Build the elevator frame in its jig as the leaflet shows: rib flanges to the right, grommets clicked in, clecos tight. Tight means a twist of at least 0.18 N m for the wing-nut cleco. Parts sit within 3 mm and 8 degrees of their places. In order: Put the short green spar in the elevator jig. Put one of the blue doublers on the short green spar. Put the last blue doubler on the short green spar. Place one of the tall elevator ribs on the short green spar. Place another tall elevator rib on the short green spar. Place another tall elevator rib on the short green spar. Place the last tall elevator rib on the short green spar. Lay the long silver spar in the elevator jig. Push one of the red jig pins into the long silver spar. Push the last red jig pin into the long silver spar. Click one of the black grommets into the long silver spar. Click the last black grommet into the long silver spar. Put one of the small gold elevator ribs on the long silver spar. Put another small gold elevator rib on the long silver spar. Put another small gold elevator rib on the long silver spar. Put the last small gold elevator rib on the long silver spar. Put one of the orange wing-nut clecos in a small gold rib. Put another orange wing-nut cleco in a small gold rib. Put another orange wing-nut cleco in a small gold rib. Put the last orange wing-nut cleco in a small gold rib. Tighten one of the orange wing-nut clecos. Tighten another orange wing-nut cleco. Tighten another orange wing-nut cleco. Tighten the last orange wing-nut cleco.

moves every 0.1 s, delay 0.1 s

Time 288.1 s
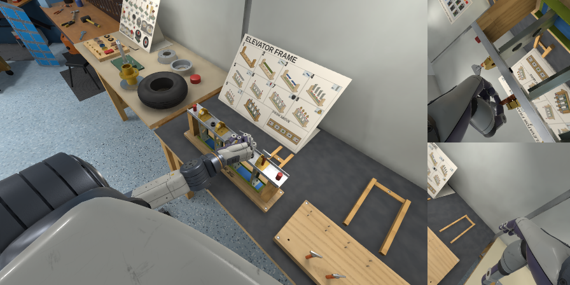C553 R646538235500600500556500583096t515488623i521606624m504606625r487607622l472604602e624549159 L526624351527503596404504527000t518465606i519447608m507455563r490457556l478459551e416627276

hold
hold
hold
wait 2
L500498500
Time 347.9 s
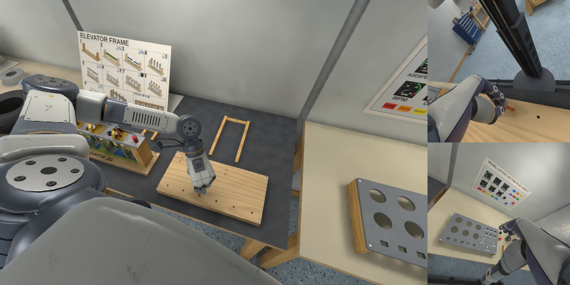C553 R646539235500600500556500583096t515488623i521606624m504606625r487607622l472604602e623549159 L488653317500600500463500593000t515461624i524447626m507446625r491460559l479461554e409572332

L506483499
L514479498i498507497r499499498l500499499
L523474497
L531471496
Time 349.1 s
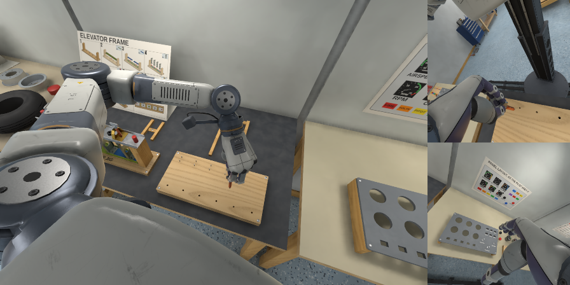C553 R646539235500600500556500583096t515488623i521606624m504606625r487607622l472604602e623549159 L514624313500600500463500593000t515461624i523447625m507446625r490457556l478458551e428570343

hold
hold
B499502502
B497508506
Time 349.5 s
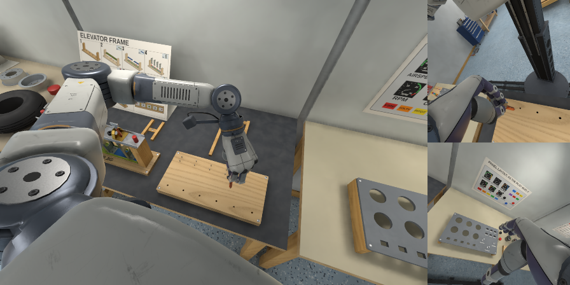C553 R646538235500600500556500583096t515488623i521606624m504606625r487607622l472604602e624549159 L514624313500600500463500593000t515461624i523447625m507446625r490457556l478458551e428570343

B495517513
B493527520
B491536527
B490543533
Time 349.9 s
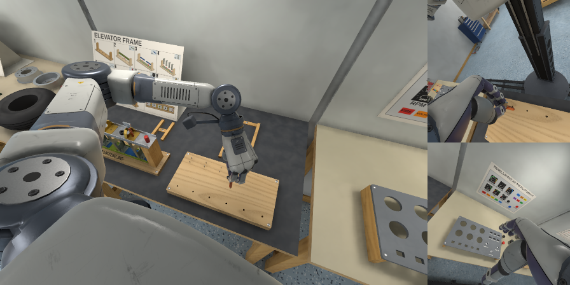C552 R646539235499600500556500583096t515488623i521606624m504606625r487607622l472604602e623549158 L514624313499600500463500593000t515461624i523447625m507446625r490457556l478458551e430570344

B489550539
Lt502488496m499507496 B489557543
B490562546
B492566548
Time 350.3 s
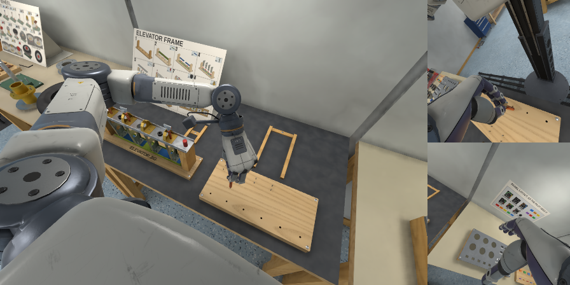C553 R646539235500600500556500583096t515488623i521606624m504606625r487607622l472604602e625549155 L514624313500600500463500593000t515461624i523447625m507446625r490457556l478458551e433570343

B495568549
B496569551
B499568550
B502565548
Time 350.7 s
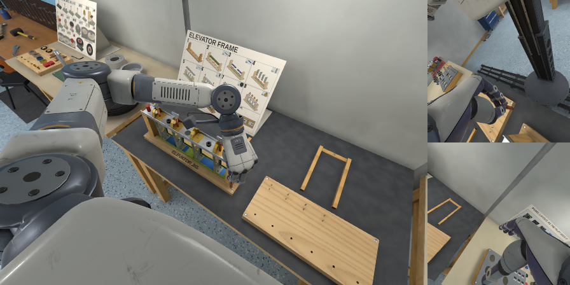C553 R646538235500600500556500583096t515488623i521606624m504606625r487607622l472604602e625549154 L514624313500600500463500593000t515461624i523447625m506447625r490457556l478458551e434570342

B504562545
B506556541
B507550537
B507542532
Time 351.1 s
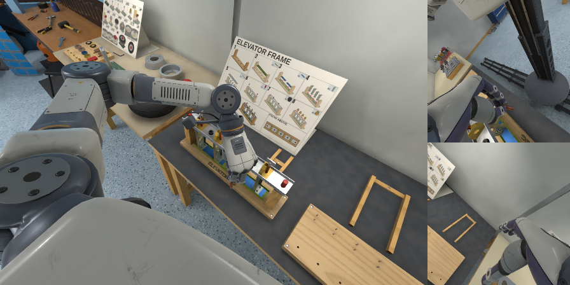C553 R646538235500600500556500583096t515488623i521606624m504606625r487607622l472604602e625549155 L514624313500600500463500593000t515461624i523447625m506447625r490457556l478458551e432570342

B506534526
B505525520
B504515512
B502506505
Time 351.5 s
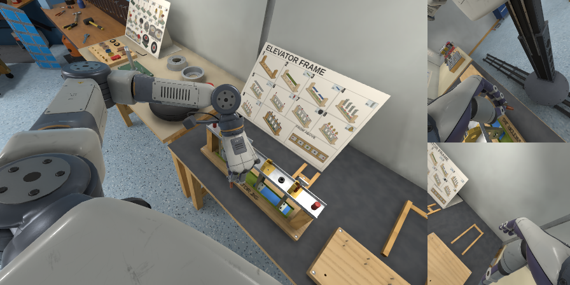C553 R646538235500600500556500583096t515488623i521606624m504606625r487607622l472604602e625549157 L514624313500600500463500593000t515461624i523447625m506447625r490457556l478458551e430570342

hold
hold
hold
hold
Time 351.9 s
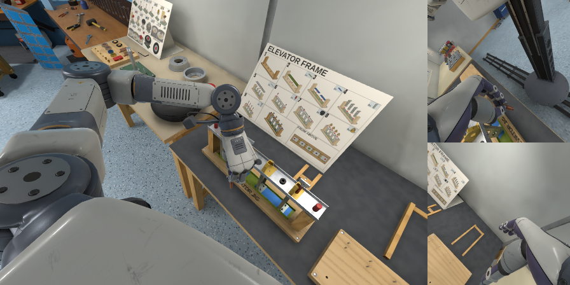C553 R646539235500600500556500583096t515488623i521606624m504606625r487607622l472604602e623549159 L514624313500600500463500593000t515461624i523447625m506447625r490457556l478458551e428570344

hold
hold
hold
hold
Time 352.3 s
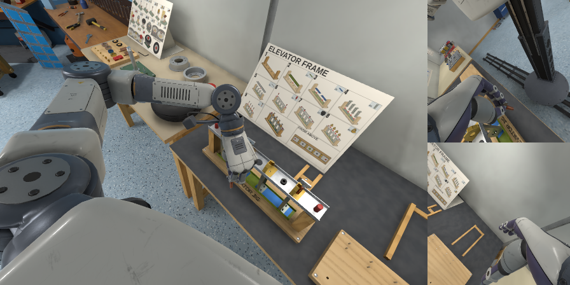C553 R646538235500600500556500583096t515488623i521606624m504606625r487607622l472604602e624549158 L514624313500600500463500593000t515461624i523447625m506447625r490457556l478458551e429570343

hold
hold
L508493502500503500500i499506498
L518485504500506500500
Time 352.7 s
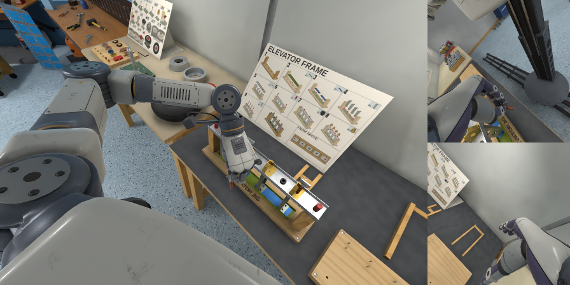C553 R646538235500600500556500583096t515488623i521606624m504606625r487607622l472604602e624549159 L514624313500600500464500593000t515461624i523447625m506447625r490457556l478458551e428570343

L528478506501509500500
L533475507501511500500
L538473508501512500500
L540472509500513501500
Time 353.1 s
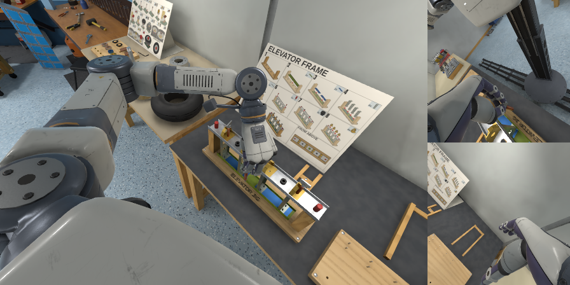C553 R646539235500600500556500583096t515488623i521606624m504606625r487607622l472604602e623549159 L526614316500600501477499597000t515461624i524446626m506447625r490457556l478458551e442568347

L541476511501515501500e556486504
L541483513501516500500
L533501513501514500500
L522518513501511500500
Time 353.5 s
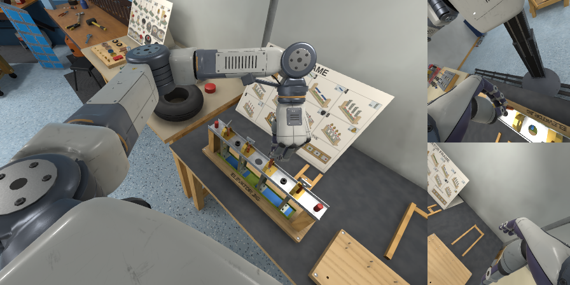C553 R646538235500600500556500583096t515488623i521606624m504606625r487607622l472604602e624549159 L544605321500600501499499600000t515461624i524446626m506447625r490457556l478458551e465563349

L509525510501506500500
L500521506
L497512503
hold
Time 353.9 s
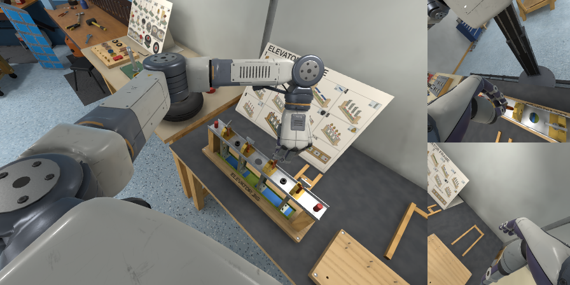C553 R646538235500600500556500583096t515488623i521606624m504606625r487607622l472604602e624549159 L547614325499600502507498600000t515461624i524446626m506447625r490457556l478458551e473567347

hold
hold
hold
hold
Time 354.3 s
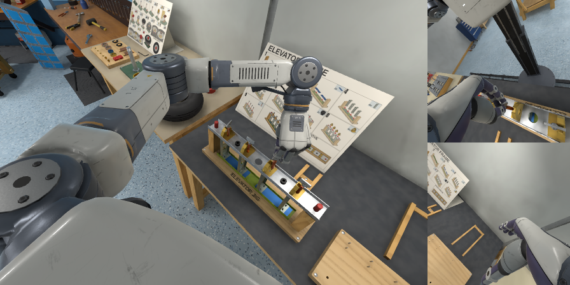C553 R646538235500600500556500583096t515488623i521606624m504606625r487607622l472604602e624549159 L547614325500600502507498600000t515461624i524446626m506447625r490457556l478458551e472567347

L500501500501501500500
L500502499504501501500
L500503499505500502500
L500503499504500502500
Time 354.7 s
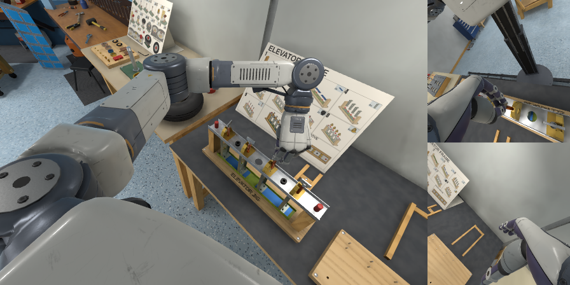C553 R646538235500600500556500583096t515488623i521606624m504606625r487607622l472604602e624549159 L547615325499600506507494600000t515461624i524446626m506447625r490457556l478458551e473567347

L500504500
L500504500
L500504500
L500503500
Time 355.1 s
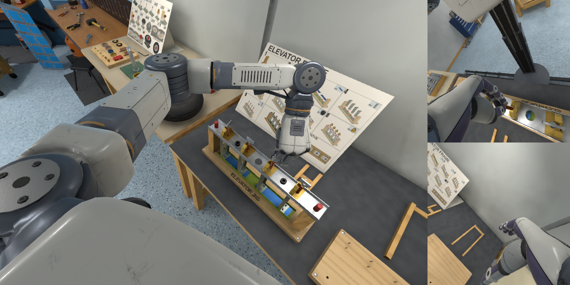C553 R646538235500600500556500583096t515488623i521606624m504606625r487607622l472604602e624549159 L547617325497600508507492599000t515461624i524446626m506447625r490457556l478458551e474567347

L500503500
L501502499
L502501499
L502501499e501497500
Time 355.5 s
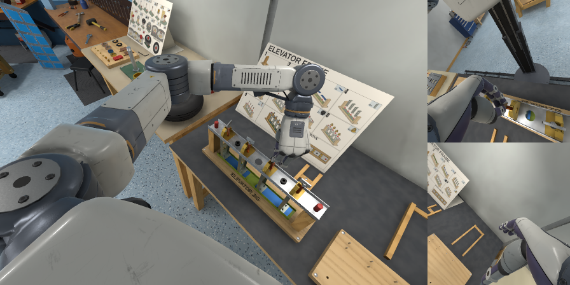C553 R646538235500600500556500583096t515488623i521606624m504606625r487607622l472604602e624549159 L547618324497600508508492599000t515461624i524446626m506447625r490457556l478458551e474568347

hold
L500501500
L500503500
L500505500
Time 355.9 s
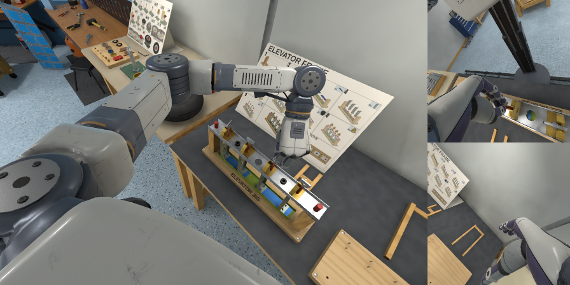C553 R646538235500600500556500583096t515488623i521606624m504606625r487607622l472604602e624549159 L548618324497600508507492599000t515461624i524446626m506447625r490457556l478458551e474567347

L500506500
L500504500
L500502500
L500500500
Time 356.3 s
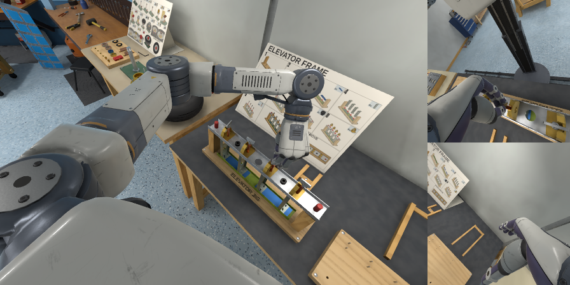C553 R646538235500600500556500583096t515488623i521606624m504606625r487607622l472604602e624549159 L548620324497600508507492599000t515461624i524446626m506447624r490457556l478458551e474568347

hold
Lm499505497
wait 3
Lt501492498i499505499m500504499
Lt500498500i500501500m500501500
Lt500502500i500498500m500499500
Lt500503499i500496499m500496499
Lt500507499i500491499m500493499r500501501l500500501
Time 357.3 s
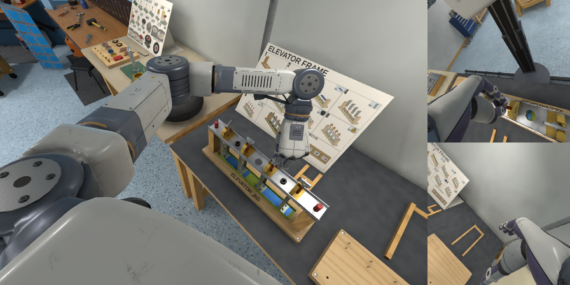C553 R646538235500600500556500583096t515488623i521606624m504606625r487607622l472604602e624549159 L548620324497600508507492599002t515462624i524446626m506446625r490457556l478458551e475568347

Lt500511500i500489500m500490500r500502504l500502504
Lt500507501i500492500l501503504
Lm500496501r500502506l500501503
Lr500500504l501502503
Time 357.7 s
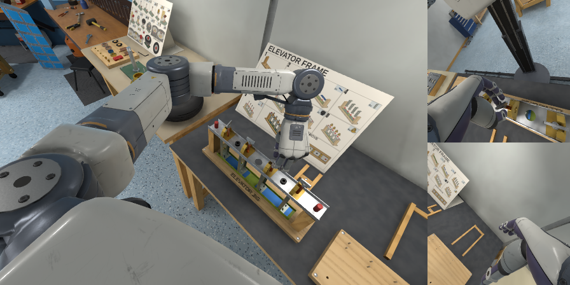C553 R646538235500600500556500583096t515488623i521606624m504606625r487607622l472604602e624549159 L548620324497600508507492599021t515472624i524435625m506436624r490459559l478460554e474568347

Lr500500504l501502503
Lr500500503l501501503
hold
Lr500500502
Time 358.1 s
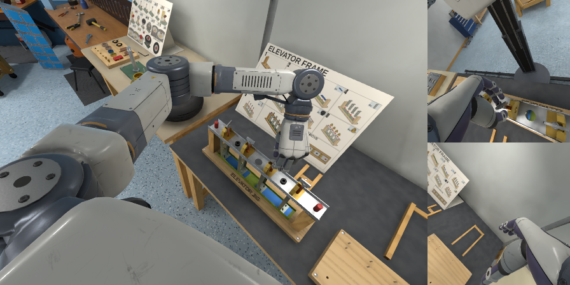C553 R646538235500600500556500583096t515488623i521606624m504606625r487607622l472604602e624549159 L548620324497600508507492599022t515472625i524434625m506435625r490459564l479462557e474568347

L500498501499493499500l500500501
L499491502495472497500r500500501
L498487502493453495500l500500501
L497491502495446496500e447499504
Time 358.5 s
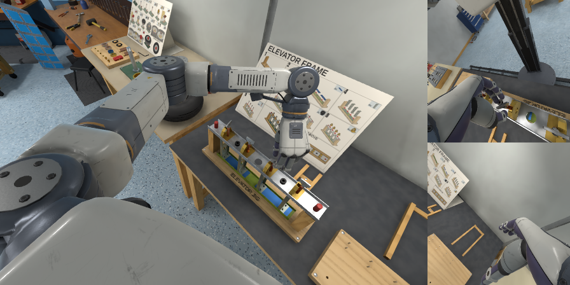C553 R646538235500600500556500583096t515488623i521606624m504606625r487607622l472604602e623549159 L547619325498600505490495599022t515472625i524434625m506435625r490459566l479462559e469569348

L498496501498445498500e452493502
L500499499499449499500e461491500
L501500498500453499500
L502500499500456499500
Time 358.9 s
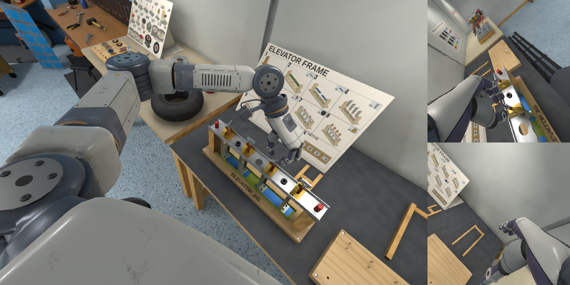C553 R646538235500600500556500583096t515488623i521606624m504606625r487607622l472604602e624549159 L547616325499600500423499564022t515472625i524434625m506435625r490459566l479461559e451567348

L501499499500458499500e486506497
L500499499500458499500e494526494
L499501499500454500500e503540492
L500501500500448500500e516536493
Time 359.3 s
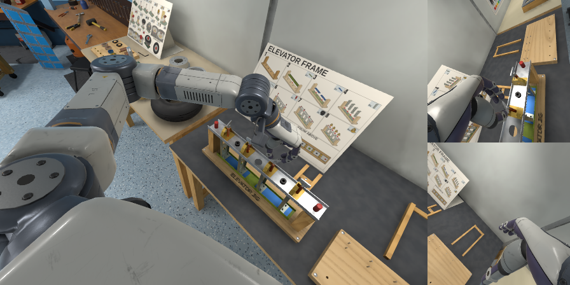C553 R646538235500600500556500583096t515488623i521606624m504606625r487607622l472604602e624549159 L547616325500600500400500507022t515472625i524434625m506435625r490459566l479461559e443570347

L501500501500445500500
L502500500500444500500t500495500i500504500m500504500
L501506500496444502500t500494500
L500513501492447503500i500505500m500505500
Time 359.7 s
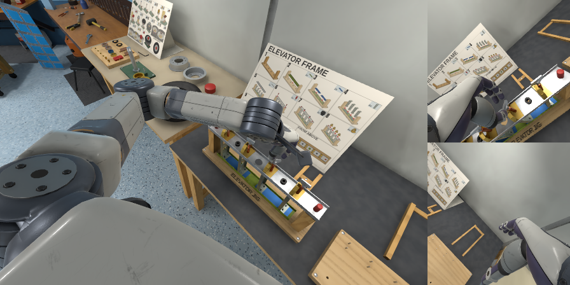C553 R646538235500600500556500583096t515488623i521606624m504606625r487607622l472604602e624549159 L547617325500600499425500434020t515471625i524435625m506436625r490459566l479461559e454582345

L500511501494474503500t500495500i500505500m500505500
L500505500499508502500t500495500i500505500m500505500
L499501499504533500500t500499500i499501500m501500500e474487507
L498501498508546498500t501492497i499504498m500503498r500500499l500499499
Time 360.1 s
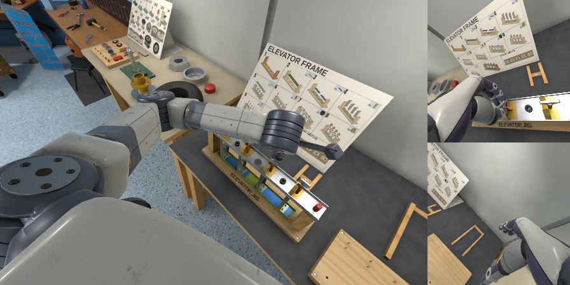C553 R646539235500600500556500583096t515488623i521606624m504606625r487607622l472604602e623549159 L547620325500600492453493412007t515464625i524441625m506442625r490459566l479461559e462588342

L498501499506551498500t501483494i498508497m500506497r500500497l501499498
L499501499502552499500t501478491i498512496m499510496l501499497
L500501500500549499500t502478490i497514495m499509496r500500497
L500500501499547499500t502480491m499509495r500500497l500500498e482477505
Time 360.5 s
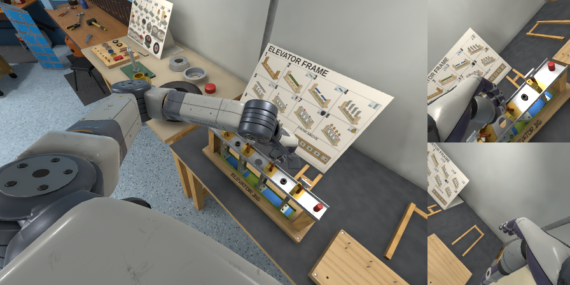C553 R646538235500600500556500583096t515488623i521606624m504606625r487607622l472604602e624549159 L548620325499600500407499463001t516460623i523442625m506445624r490459564l479460557e448581345

L500500501499546500500t502482492i498512496m500510495r500500497l500500498
L500500501499545500500t501483493i499511496m500509495r500500497l500500498
L500500500499546500500t501485494i499510496m500508496r500500497l500499498
L500500500499548500500t500487495i499508497m499507496l500499498
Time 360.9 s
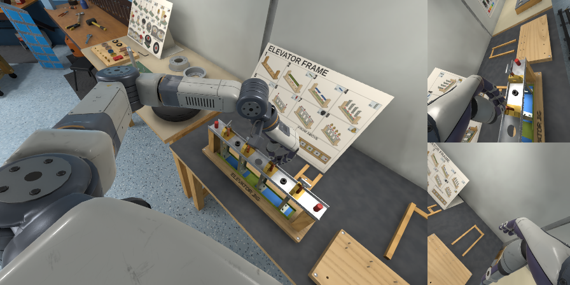C553 R646538235500600500556500583096t515488623i521606624m504606625r487607622l472604602e624549159 L547620325499600501404499529000t516459623i523444625m506445624r490459560l479460555e444574346

L501500500499549500500t499490496i499506498m499506497r500499497l500499498
L501500500499551500500t499491497i499505498l500499498
L501500500500552500500t500494498i499504499m500503499r500500499l500500499
L501500500500552500500t500498500i500501500m501500500r500501501l500500501e548496498
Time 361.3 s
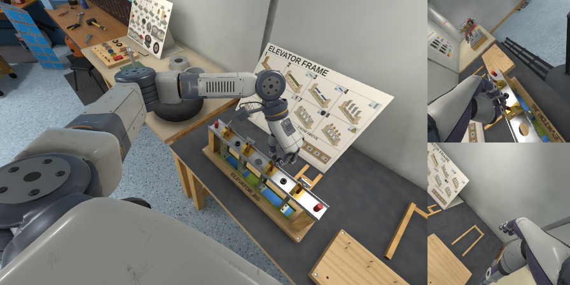C553 R646538235500600500556500583096t515488623i521606624m504606625r487607622l472604602e624549159 L547620325500600500446500584000t516459623i524443625m505446624r490459557l478459552e456575347

L501500499500545501500t500501500i500499500m501498500
L500500499500527501500t500503500i500497499m500495500
Lt499507499i500494499m500492500r500500501l500501501
Lt499510500i500492500m500492501r500500503l501502503
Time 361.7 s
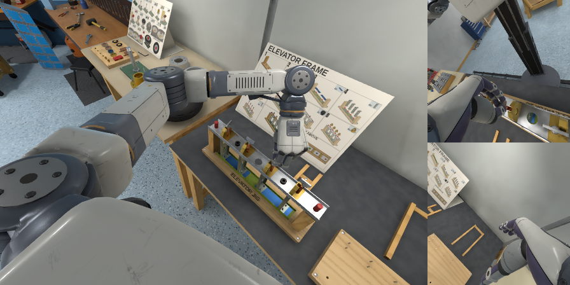C553 R646538235500600500556500583096t515488623i521606624m504606625r487607622l472604602e623549159 L547620324501600500504500600004t517462624i524441625m506444624r490460558l478459553e471574346

Lt499510500i500494500m500494501r500501504
Lt499505501i500498500l501501503
L501500500m500498501r500500502
L501495500500484500500i500501501r500500502l500500502
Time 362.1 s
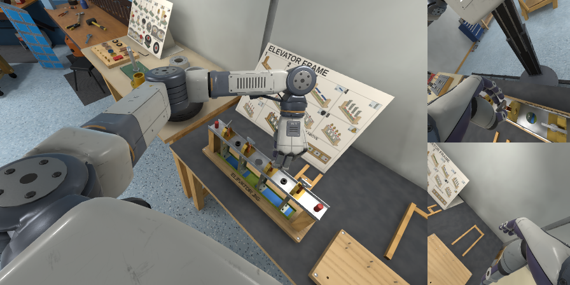C553 R646538235500600500556500583096t515488623i521606624m504606625r487607622l472604602e624549159 L547620325500600500505500600022t515472624i524434625m506436625r491461562l479461556e472574346

L501489500500462500500r500500502l500500502e467498505
L499489501500448500500r500500502e454497505
L498494500500445500500l500500502e453496503
L499498500500446500500r500500502e456495501
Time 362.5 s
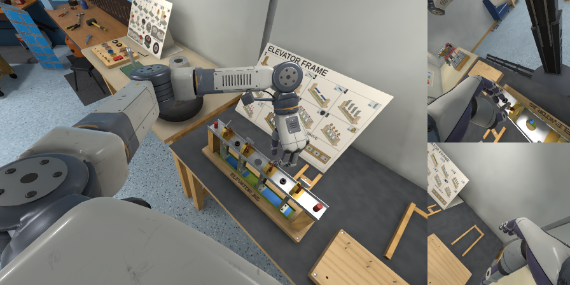C553 R646538235500600500556500583096t515488623i521606624m504606625r487607622l472604602e623549159 L548617325499600501461499592022t515472624i524435626m506435625r491461564l479461558e461574347

L501499500500449499500r500499501
L501500499500452499500
L500500499500454499500e481501497
L500500499500456499500
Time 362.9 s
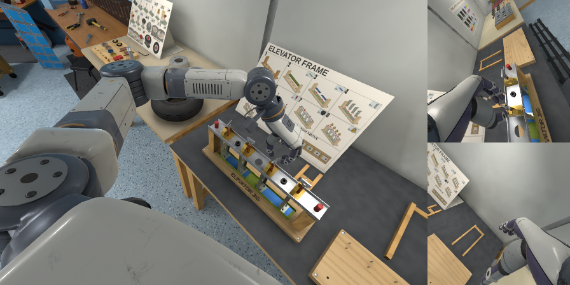C553 R646538235500600500556500583096t515488623i521606624m504606625r487607622l472604602e624549159 L548616325499600500408499539022t515472624i524435626m506435625r491460566l479461560e446571347

L500500500500455499500
L500500500500454500500
L501500500500452500500
L501500499500448500500
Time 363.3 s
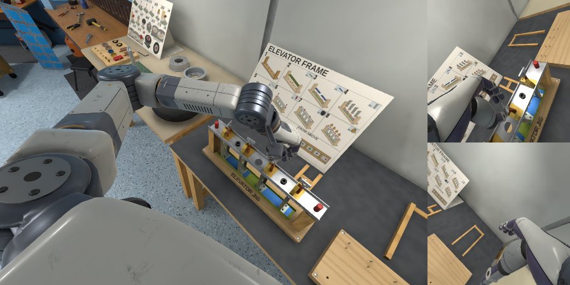C553 R646538235500600500556500583096t515488623i521606624m504606625r487607622l472604602e624549159 L548616325500600500403500475022t515472624i524435626m506435625r491460566l479461560e446574347

L501500499500445500500
L501500500501444501500e556514494
L500504500501446502500t500495500i500506500m500505500e557499495
L500510499501448502500e554483497
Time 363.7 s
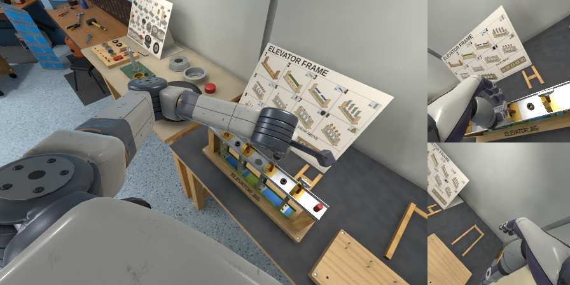C553 R646538235500600500556500583096t515488623i521606624m504606625r487607622l472604602e624549159 L548616325501600499449500414022t515472624i524435626m506435625r491460566l479461560e463581345

L500512500501460501500i500507500m500505500e541467501
L500507500501489501500t500496500i500505499m500505500e515468505
L499502501500519502500t500496500i500502499m500505500e487478508
L498500500499541501500t500496500
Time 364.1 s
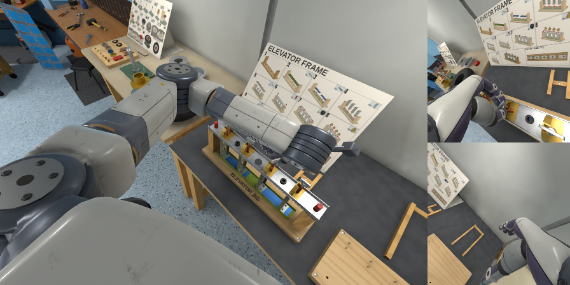C553 R646538235500600500556500583096t515488623i521606624m504606625r487607622l472604602e623549159 L548620325501600501497501400010t515467624i524442626m506441625r491460566l479461560e477571346

L498500500499554500500t501494498i499506498m500503498e448481511
L498500500500559500500t501484494i498512497m499506496r499500497l500500498
L499500500500558500500t502478490i497515494m499509494l501500497
L500500500499553500500t501481492i497513495m500506497e458486500
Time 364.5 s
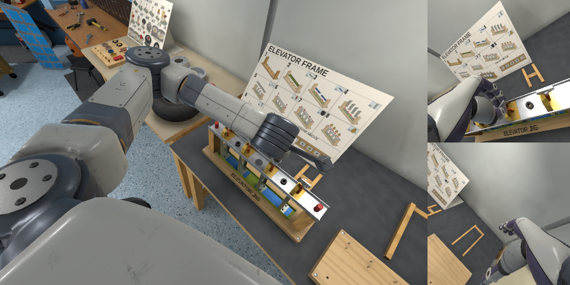C553 R646538235500600500556500583096t515488623i521606624m504606625r487607622l472604602e624549159 L548620325499600500433500426003t516462624i524443625m506446624r490460565l479461559e460564349

L500500501499548499500i497512495m500507497r500500497l501499497
L500500500499545499500
L500500500499540499500t501484493r500500497l500500498
L500500501499536499500t500485494i499511496r500499497l500500498
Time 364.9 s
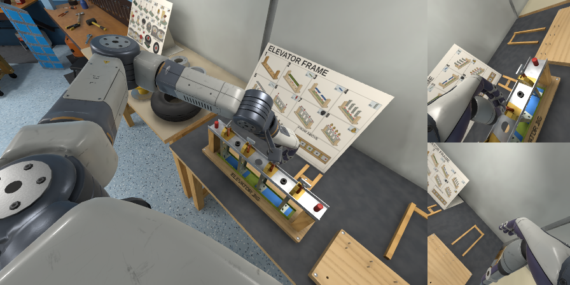C553 R646538235500600500556500583096t515488623i521606624m504606625r487607622l472604602e624549159 L547620324499600500401499490000t516460623i523445625m506447623r490460561l479460555e446558349

L500500502500536499500t500487495i499509497m500505498l500500498
L501500501500536500500t499488496r500499497l500499498
L501500500500537500500t499490496i498507497m500504498l500499498e512524500
L501500500499540500500t499491497i499506498m499503498r500499498e518537498
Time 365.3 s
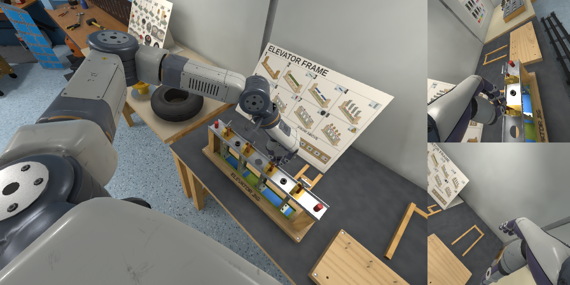C553 R646538235500600500556500583096t515488623i521606624m504606625r487607622l472604602e624549159 L547620325500600500409499542000t516461623i524445625m506447623r490459558l478460553e447557349

L500500500499548500500t499493497i499505498m499502499l500499499
L500500500500555500500t499495498i499504499m500501499
L501500500501559500500t500499500i500501500m501500500
L501500500500554501500t500501500i500499500m501499500r500501501l500501501e551498495
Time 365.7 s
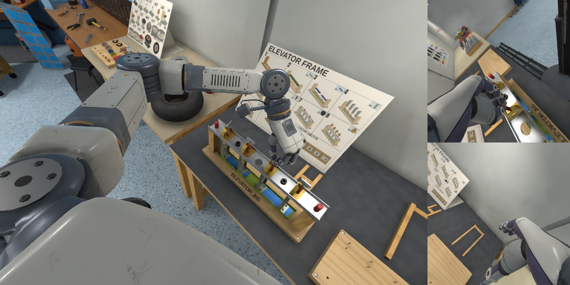C553 R646538235500600500556500583096t515488623i521606624m504606625r487607622l472604602e624549159 L548620324500600500456500590000t516462623i524445625m506447623r490458556l478459551e460568348

L501500500500533501500t500503500i500497499m500497500
L500500500501512501500t499505500i500494500m500493501
Lt499509500i500491499m500490501r500502503l500500502
Li500493500m500491501r500501506l501502503
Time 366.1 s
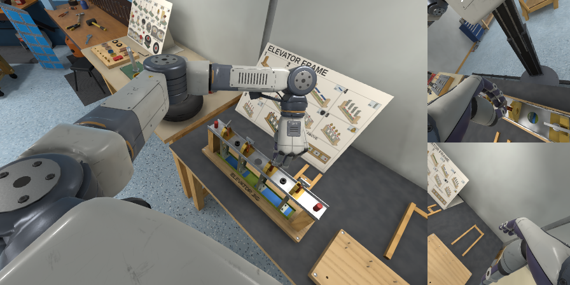C553 R646538235500600500556500583096t515488623i521606624m504606625r487607622l472604602e623549159 L547620325500600500505500600007t516465623i524441625m506444623r490459557l478460552e472568347

Lt499504501m500494501l501501505
hold
Lr500500502l501500503
L501500500r500500502
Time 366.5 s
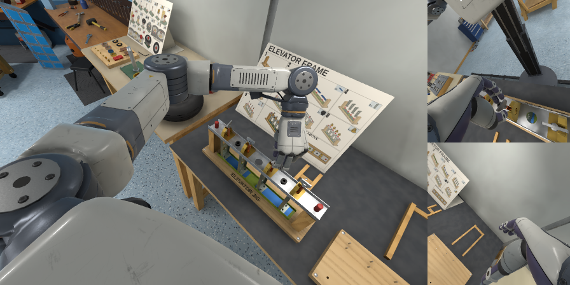C553 R646538235500600500556500583096t515488623i521606624m504606625r487607622l472604602e624549159 L548620325500600500506500600022t515472624i524435625m506435625r490460563l478461557e473567347

Lr500500502l500500502
hold
Lr500500501
hold
